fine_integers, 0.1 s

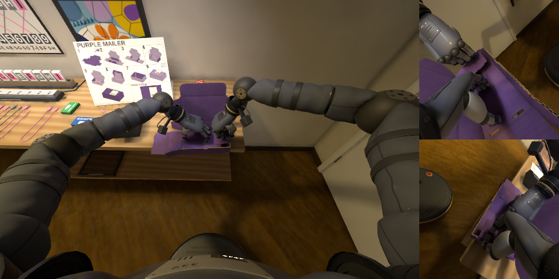R 517 -68 868, 3 -31 -95, -4 95 -31, 0, tips 17 32 122, 20 41 114, 7 44 64, -10 43 58, -22 41 53. L 551 60 817, 7 -1 -100, 8 100 -1, 75, tips 15 -1 124, 21 -91 125, 4 -92 125, -12 -93 122, -28 -94 107. Base. Head 0 52. Camera 122 0 1363, 62 0 -79, 0 -100 0
51722,-6832,86781,-656,30744,-4928,0,1697,3211,12227,1963,4090,11411,656,4432,6429,-1016,4252,5778,-2164,4076,5262,55060,5954,81704,1263,30729,-144,7498,1461,-132,12441,2094,-9099,12531,400,-9162,12494,-1245,-9260,12168,-2758,-9415,10732,0,0,0,11,9080

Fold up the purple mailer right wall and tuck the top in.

51763,-6776,85763,-693,30782,-4948,0,1646,4662,11932,1712,5337,12161,653,4434,6588,-1017,4152,5878,-2133,4075,5260,55161,5895,81291,1255,30781,-102,7398,1523,-246,12458,2080,-9099,12530,404,-9076,12511,-1242,-9279,12167,-2744,-9432,10776,-1,0,5,-10,9076
